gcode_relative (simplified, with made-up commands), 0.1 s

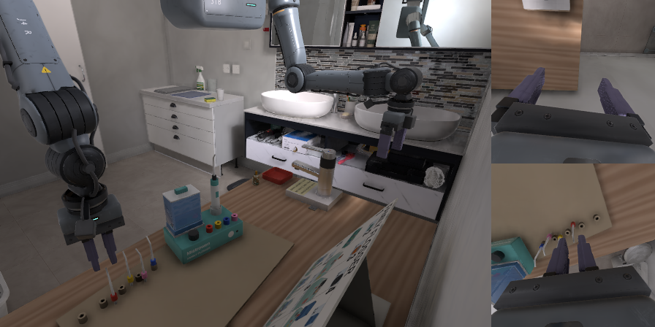R 331 -535 930, 0 1 -100, -7 -100 -1, 20. L 518 266 1013, 0 0 -100, 0 100 0, 94. Base. Camera 823 -595 1320, -69 60 -41, 65 76 0

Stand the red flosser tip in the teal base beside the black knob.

T1 G91 G1 X-0.7 Y-0.1 Z-6.1 A-0.2 B0.2 C0.5 S19.7
